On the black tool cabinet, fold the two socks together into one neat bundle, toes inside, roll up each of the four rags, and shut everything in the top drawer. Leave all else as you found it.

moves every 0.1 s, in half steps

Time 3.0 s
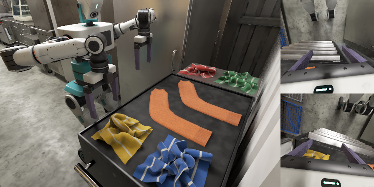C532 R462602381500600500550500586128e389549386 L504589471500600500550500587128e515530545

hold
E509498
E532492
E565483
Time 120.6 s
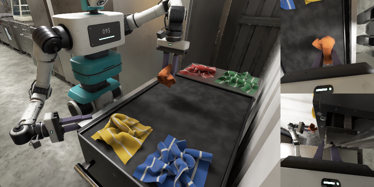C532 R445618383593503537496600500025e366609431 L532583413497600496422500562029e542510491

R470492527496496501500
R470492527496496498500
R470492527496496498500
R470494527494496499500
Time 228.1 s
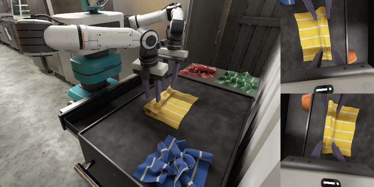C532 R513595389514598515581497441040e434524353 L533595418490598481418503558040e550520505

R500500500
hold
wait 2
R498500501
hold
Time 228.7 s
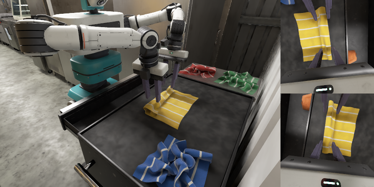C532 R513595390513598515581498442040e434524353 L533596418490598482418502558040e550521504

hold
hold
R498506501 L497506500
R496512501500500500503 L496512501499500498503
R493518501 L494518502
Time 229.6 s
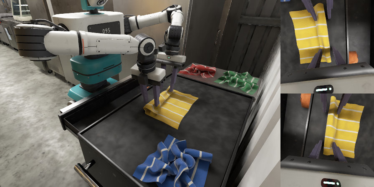C532 R511602390514598515581497442045e433526352 L531602419491598481418503558045e550523504

R500524500 L500524500
R500518500 L500520500
R500514500 L500514500
R500508500 L500508500
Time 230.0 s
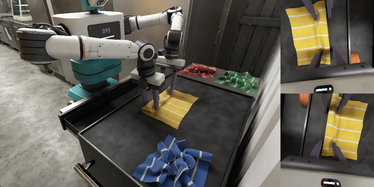C532 R511606390514598515581497442045e433528352 L531606418491598481418503558045e551525504

hold
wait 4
R500502500
R500500500500500500493 L500504500500500500493
R503500497 L503504497
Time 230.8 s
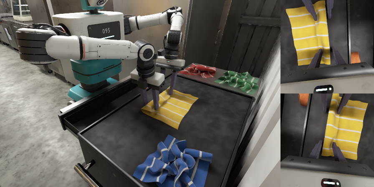C532 R511606390515598514581496441045e433528352 L532606418491598481418504558045e551525504

R505502496500500500486 L505504496501500502486
R507502497 L505506496
R506500495501500502493 L506506498500500500493
R506502495 L507504497
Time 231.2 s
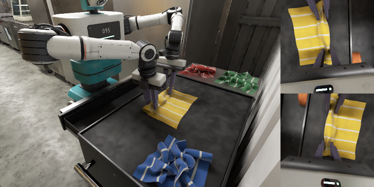C532 R513606389514598515581497441024e434529352 L533606417491598481419504558024e551525503

R508502494500500500493 L507504497501500502493
R508502494 L508506494
R507504497500498500493 L507506497500500500493
R509502495 L507504497
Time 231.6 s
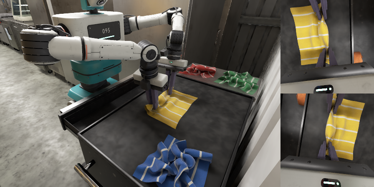C532 R514606388514598515581497442011e435529352 L534606416491598481419504558012e551526502

R508502494500500500495 L509504495502500499494
R508504494500500500495 L509504495503500500494
R506504495 L507506497
hold
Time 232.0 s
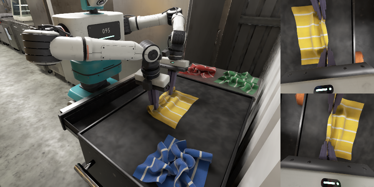C532 R515606387514598515582497442004e436529353 L535606416491598482419503558005e550526501

hold
L502506499500500500490
hold
L503504500
R500502497
hold
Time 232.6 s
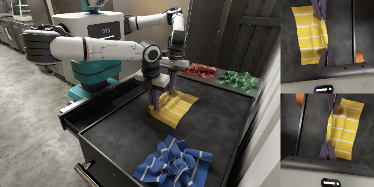C532 R515605387514598515582497442004e436529353 L536606415491598481419504558004e550526501

hold
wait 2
R496500501500502500500 L497502503
R488498504 L489498506500502500500
R483494508499502498500 L482494509
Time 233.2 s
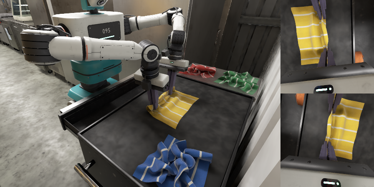C532 R514605388514598515581497441004e435529352 L535606416491598481419504558004e550526502

R479492512499502498500 L479490512501502502500
R474494516501502502500 L476492514
R471496518 L471494515501500504500
R473496517503500503500 L471496515
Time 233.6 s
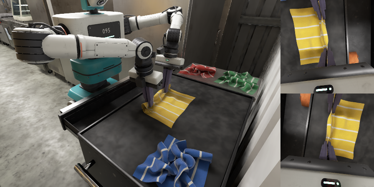C532 R509604391514598515580497440004e431528351 L529604419490598482419502559004e551524504

R476496514504500505500 L476496514503500503500
R485494510506500508500 L485496510506500508500
R495492504509500511500 L495494504510500512500
R505490496514500517500 L506490495514502517500
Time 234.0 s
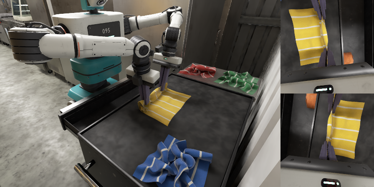C532 R505603393509598519580504440004e430528350 L526603421484598486419496559004e551525504

R512488490518500522500 L512488490516502520500
R516492487516500523500 L516492487519500523500
R518498488516500523500 L518498488517500525500
R520502487518500522500 L520502487516500523500
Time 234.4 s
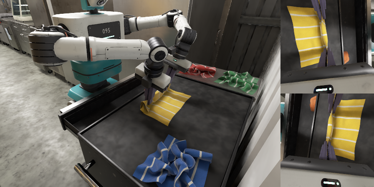C532 R509601390492595531577525442004e440531355 L529601419467594498423474558004e549529494

R520506487518500522500 L520506487518500522500
R519510485516500523500 L519508485518500522500
R519510485516500523500 L519510485516500520500
R516512487512500518500 L517512489514498517500
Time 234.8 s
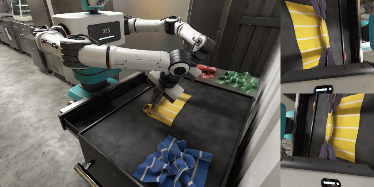C532 R513602387476587544571547447004e454538365 L533602416451587510429454553004e544536480

R511510491508500514500 L511510491510498512500
L505506496505500506500
hold
R500504497
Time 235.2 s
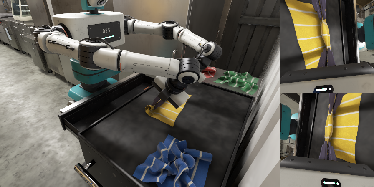C532 R514603387471583548568553450004e461541372 L534604415445583514432447550004e540540473

hold
hold
R503500497499502498504 L503500497499500498510
R506500495497502497513 L506498495497500497513
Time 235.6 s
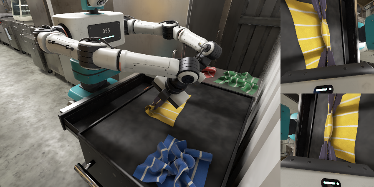C532 R514603386471584547568552449004e461541372 L535604414446583513431448551005e541540473

R508498494496500495500 L508494494497500497500
R509492492496500495519 L508492494496500495509
R509488492497500493500 L508490494495500491500
R511486494494500489500 L511488494494500489500
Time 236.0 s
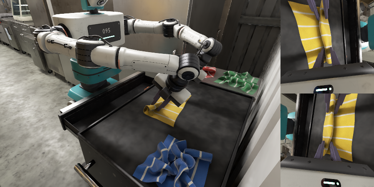C532 R516602385475586545570548448023e460539371 L537602413450586511429452552023e541537474

R509484492490500488500 L511484494491500489500
R509482492489500486506 L509482492489500486506
R505480496487500484500 L505480496487500484500
R498480501488500482506 L500480500486500483506
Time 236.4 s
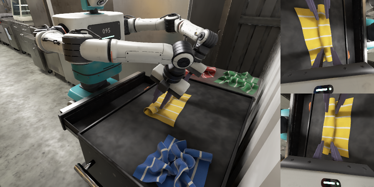C532 R518598383486592536575534444035e454534365 L538598412461592503424466556035e544532481

R492480506485500478500e443462458 L492480506484500480500e519458556
R484480513482500478505 L484480513484500477505
R478486515484500480500 L480484516484498480500
R478494515487500480503 L478492515485500481500
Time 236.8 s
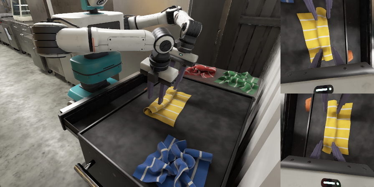C532 R514594386502597524579513441043e441526356 L535594414477597491420486558040e548524494

R480500516488500482500 L480500513486500483500
R480504516489500483500 L480506516487500484504
R483506514490500488500 L481508515490500488500
R486506511492500491500 L486506511492500491500
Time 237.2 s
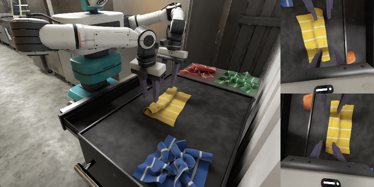C532 R510595389513598515580499440043e432523352 L531595417489598483419501559044e549520502

R492504506 L494504505
hold
hold
hold
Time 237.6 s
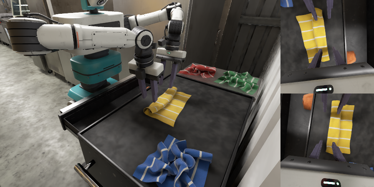C532 R510595390514598515580497440043e430523351 L530596418489598482419502559044e549520504

R503506497500498500500 L502506499
R506512495500498500503 L506512495499500498500
R509518492500498500500 L509518492499498498500
R511520491499496498500 L508520491500496500500
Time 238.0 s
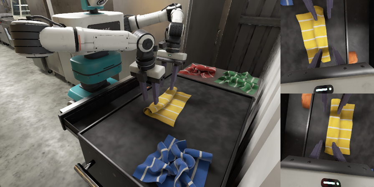C532 R511598388514598515581497441045e431524352 L532598417490598481419503558044e550521503

R508522494499496498500 L507522492500496500500
R505524496500496500500 L505524496499496498500
R503524497 L502524499
R502524499 L502524499
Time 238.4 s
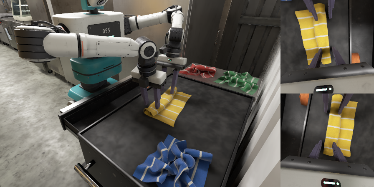C532 R512603388514598515582497443046e433527352 L532604416491598481417504556044e550523502

R500520500 L500520500
R500516500 L500518503
R500510500
L501506502
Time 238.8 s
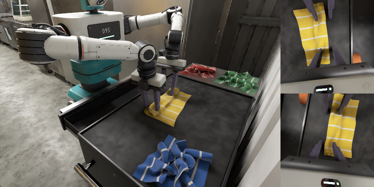C532 R512606388515598515582496443046e433528351 L532606416491598480418504557044e550524502

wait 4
R500502500
hold
R503502497500500500491 L503506500503500500492
R506502495 L506506498
R508502494500500500483 L509506495501500502484
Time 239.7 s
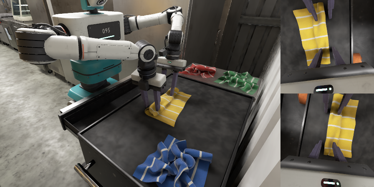C532 R513606387515598515582496443046e433528351 L533606415492598480418504557036e550524501

R508502494 L507506497
R506502495501500502490 L507506497501500502492
R508502494 L509506495
R508502494500500500493 L510506497501498502490
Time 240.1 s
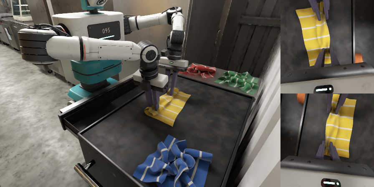C532 R514605386515598515582496443019e434529352 L534605414491598480418504557020e550525500

R508502494 L510506497
R509504492500500500493 L510506497502500499494
R508504491500500500493 L512506496502500499495
R505506493 L507506497
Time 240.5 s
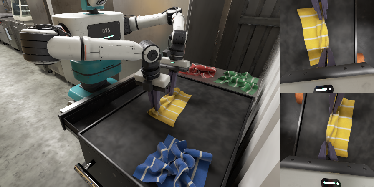C532 R516605385516598515582496443008e435529352 L536605413491598480418504556004e550525500

R502506496
R500504497
hold
hold
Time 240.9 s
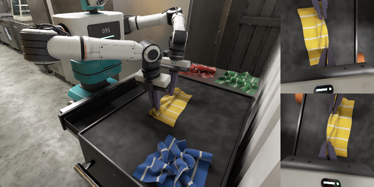C532 R516604385516598515582496443007e435529352 L536605413491598481417504556004e550525499

hold
R495504504500502503500 L498502504
R488504507 L491500508
R480504513 L483496514501500502500
R473502517503500503500 L477494519
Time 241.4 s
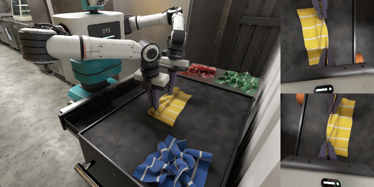C532 R514604386515598515582496443006e434528352 L534605415491598481417503556004e550525501

R468500521504500505500 L471494521503500503500
R466500522502500506500 L471494521
R472500520502498506490 L474494518503500503500
R480496513505500506500 L482494512504500505500
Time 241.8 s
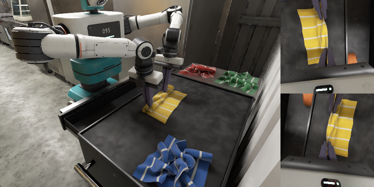C532 R508604390512598516582499443005e431528351 L528604419489598482417501556004e550524503

R493492503508500514500 L495492504510500512500
R505488493515500522500 L508488494516500523500
R515490490518500526500 L515490490518500526500
R518494488518500526500 L518494488518502526500
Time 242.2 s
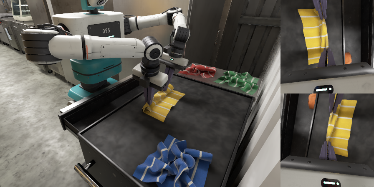C532 R509601390498596526581517444003e437529353 L529601418475597492418484555004e550526498

R520500487518500526500 L520500487518502526500
R523504484517500525500 L522504485518500526500
R523508484514500524500 L522508485517498525500
R520510484513500523500 L522510485516500520500
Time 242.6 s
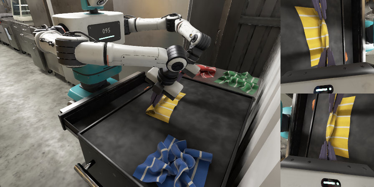C532 R513602387479590539575540448003e452535363 L533602415456589505425460552004e546533485

R517512483511500520500 L518510488514500517500
R514512486510500515500 L512512490511500514500
R506508495506502511500 L509510495508500509500
L504506499
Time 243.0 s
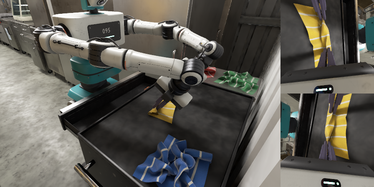C532 R516603385469582547569554452003e467543381 L536603413445582513431446548005e539540472

hold
hold
hold
R502502499500500500510
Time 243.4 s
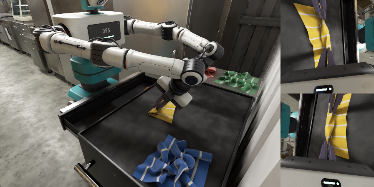C532 R516603385469583547569554452003e468543382 L536603413445582513431446548004e539540471

R503502497499500498505 L506502498500498497503
R506500495497500497514 L509500495499498496512
R509498492496500495500 L511498494496500495500
R509494492496500495510 L512494493495500494515
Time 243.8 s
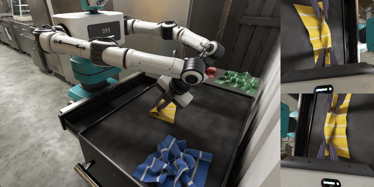C532 R517603384470584546571552451013e467542381 L537603413446584512430448549016e539540471

R509490492495500494500 L512490493494500489500
R511488494492500491500 L509488492493500488500
R511484491492502486500 L509486492491500489500
R509482492490502485506 L511482494490500488506
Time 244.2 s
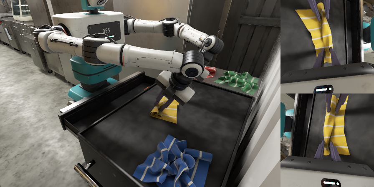C532 R519601383476588541574544449023e463538374 L539601411453588507426456551023e541536475

R505480496489500483500 L506480498489498483500
R501478502488500482506 L498478501487500480506
R492478506485500478500 L491478508485500478500e522458559
R483480511484500477508e430458448 L483480511484500477508e517456563
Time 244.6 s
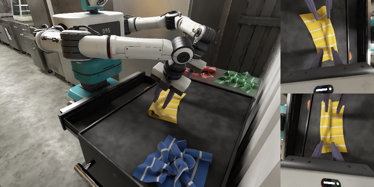C532 R519596383489594532579527445035e451530363 L539596411467594498420473554035e546528486

R478486515485500478500e433462459 L482486512484500480500e515464560
R480494513487500480511 L482494512485500481511
R484500513488498482500 L484500513488500482500
R484504513489498483506 L486504511489500483506
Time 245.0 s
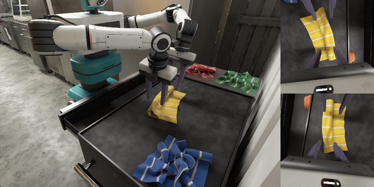C532 R515594385505598520582508443054e438524355 L535594414483598487418493556054e548521497

R488506510492500486500 L489506509490500488500
R491508505494500489500 L489506506492500491500
R497504503
R498500501 L498502501
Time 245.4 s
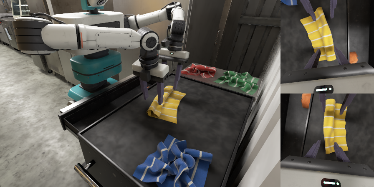C532 R513596387513598516582498443060e433523353 L533595415490598482417502556060e549519501

hold
hold
R498504501500498500495 L494502505500500500495
R500506503500494500486 L486506508500498500486
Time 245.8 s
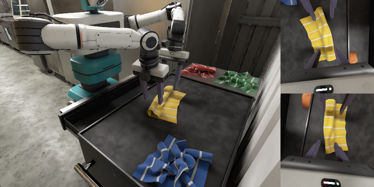C532 R513596387513598516583498444060e433523353 L533596416490598482417502556060e549519502

R500510503500490500500 L482510512499496498500
R498512504500488500477 L480512513499494498477
R498516504500488500500 L482514512500494500500
R500518503499488498496 L486516508500494500488
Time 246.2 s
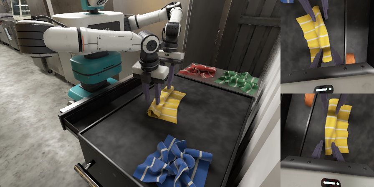C532 R513598388512598517586498450037e434525353 L529598418492598481416503553037e549519504

R500518500499492498500 L492520506
R498520501500494500500 L497520505500496500500
R498522501 L498522501
R500524500 L500524500
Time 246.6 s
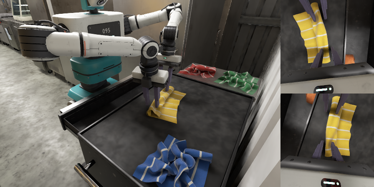C532 R513603388511598517589498455033e434527352 L528603419492598481414503550033e550521504

R502522499 L500522500
R500518500 L500520500
hold
hold
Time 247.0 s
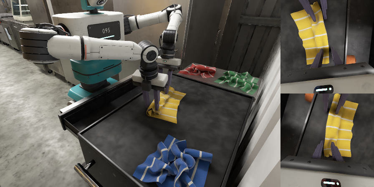C532 R513606388512598517589497455033e435528352 L528606419493598480414504550034e550522503

R500508500
hold
R500506500 L500506500
R500504500
R500502500
hold
R500502500500500500493 L500506500501500502492
R502500499 L503506500
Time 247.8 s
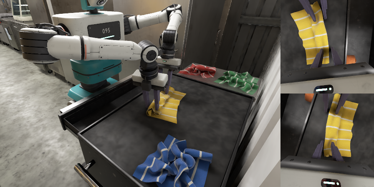C532 R513606388512598517589497455033e435528352 L528606419493598480414504550033e550522503

R505500496501500502485 L506504498501502502485
R509502495 L509506495
R509502495500500500493 L507506497501500502489
R507500497 L507506497
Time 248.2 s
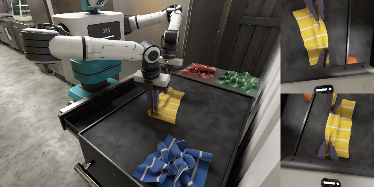C532 R514605387512598517589497455012e436529353 L529606418492598481414503551012e550522503

R509500495500500500494 L507506497500500500494
R509500495500500500494 L507506497500500500494
R508502494 L509506498
L506506498
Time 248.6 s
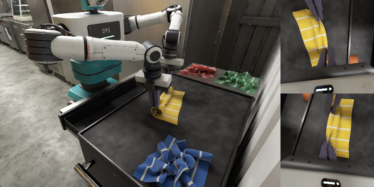C532 R516605386512598517589497455005e437529353 L531605417492598480414504551007e550523503

R502500499
hold
L501506502
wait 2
R494500502501504502500 L500506503501502502500
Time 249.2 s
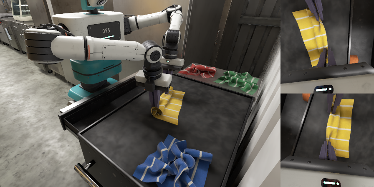C532 R516605386512598517589497455005e437529353 L531605417492598480414504551007e550523502

R486500508501508502500 L498504504501504502500
R477498513501510502500 L497502505501506502500
R474494516501512502500 L493500508504508502500
R475492517501514502500 L492496509504510502500
